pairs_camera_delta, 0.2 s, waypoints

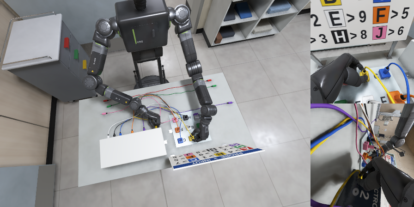R 7 167 962, 18 96 20, 98 -19 3, 2, tips 15 34 124, 16 58 126, 7 45 65, -10 42 60, -21 40 55. L 251 228 920, -47 49 74, -36 -87 35, 4, tips 16 -33 125, 17 -59 125, 6 -45 62, -11 -43 56, -22 -42 51. Base. Camera 1003, -5 -36 -93

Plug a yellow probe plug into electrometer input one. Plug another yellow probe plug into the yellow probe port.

R: position x=-4 y=-18 z=-3 rotation rx=+0.1 ry=+0.2 rz=+0.5 grip=+12 thumb thumb_x=+0 thumb_y=-8 thumb_z=+0 index index_x=-1 index_y=+11 index_z=-1 middle middle_x=+0 middle_y=-1 middle_z=+8 ring ring_x=+0 ring_y=-1 ring_z=+3 little little_x=+0 little_y=+0 little_z=+2 | L: position x=+9 y=-9 z=-13 rotation rx=-0.4 ry=+0.0 rz=-0.1 grip=-1 thumb thumb_x=+2 thumb_y=-1 thumb_z=-1 index index_x=+0 index_y=-3 index_z=+0 middle middle_x=+0 middle_y=+0 middle_z=+0 ring ring_x=+0 ring_y=+0 ring_z=+0 little little_x=+1 little_y=+0 little_z=+0 | base forward=+0 left=+0 turn_left=+0.0
